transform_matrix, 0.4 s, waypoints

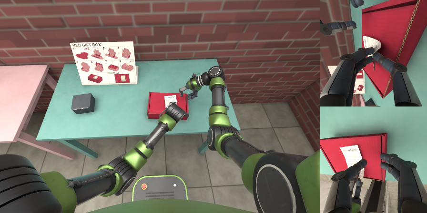R 625 -185 128, 3 28 -96, -7 -96 -28, 30, tips 0 -24 146, 12 23 147, -12 23 146. L 558 -97 110, 82 -7 -58, -57 5 -82, 0, tips 0 6 144, 12 -6 146, -12 -6 146. Base. Camera 101 -4 906, 50 -2 -86, -4 -100 0
right matrix: 0.997 -0.074 0.025 0.625 -0.078 -0.957 0.279 -0.185 0.003 -0.280 -0.960 0.128; gripper: 0.030; thumb: 0.000 -0.024 0.146; index: 0.012 0.023 0.147; middle: -0.012 0.023 0.146
left matrix: -0.084 -0.573 0.815 0.558 -0.996 0.048 -0.070 -0.097 0.001 -0.818 -0.575 0.110; gripper: 0.000; thumb: 0.000 0.006 0.144; index: 0.012 -0.006 0.146; middle: -0.012 -0.006 0.146
base: 0.000 0.000 0.000

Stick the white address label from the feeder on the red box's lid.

right matrix: 0.997 -0.074 0.025 0.625 -0.078 -0.957 0.278 -0.185 0.003 -0.279 -0.960 0.128; thumb: 0.000 -0.024 0.145; index: 0.012 0.023 0.146; middle: -0.012 0.024 0.146
left matrix: -0.084 -0.573 0.815 0.554 -0.996 0.048 -0.069 -0.089 0.001 -0.818 -0.575 0.111; thumb: 0.000 0.001 0.142; index: 0.012 -0.001 0.143; middle: -0.012 -0.001 0.144
